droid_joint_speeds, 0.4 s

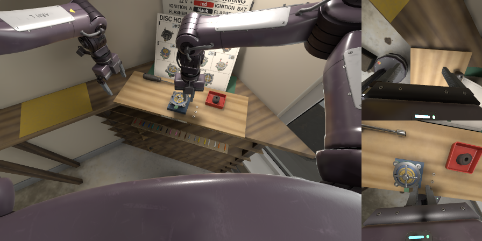R joints 107 19 -115 89 -71 16 -11, 513 -73 106, 1 0 -100, -16 -99 0, 19. L joints 108 23 -129 61 -69 29 14, 625 248 114, 0 0 -100, 92 -40 0, 110. Torso joints 755. Base. Camera 124 -4 590, 50 -5 -86, -9 -100 0

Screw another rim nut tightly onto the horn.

[-0.12, 0.21, -0.09, -0.03, 0.07, -0.10, 0.22, 0.83, 0.00, 0.00, 0.00, 0.00, 0.00, 0.00, 0.00, 0.00, 0.001, 0.000, 0.000, 0.000]
